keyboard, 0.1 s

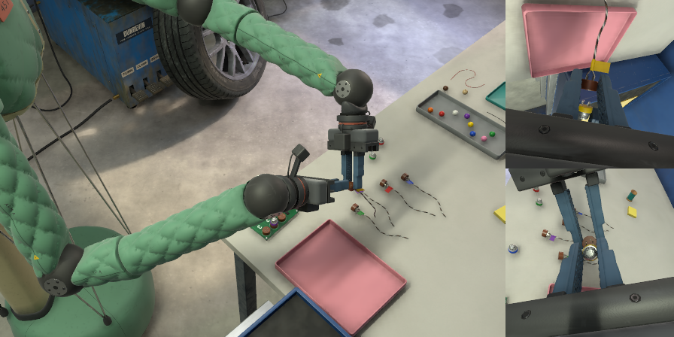R 165 946 776, 77 43 48, 64 -52 -57, 18. L 200 969 798, 0 75 -66, 64 -51 -57, 19. Camera 1141, -2 75 66, 100 2 0

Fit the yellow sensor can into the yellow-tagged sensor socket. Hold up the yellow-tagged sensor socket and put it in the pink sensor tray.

R> d3 f1 w3 x9 L> x9
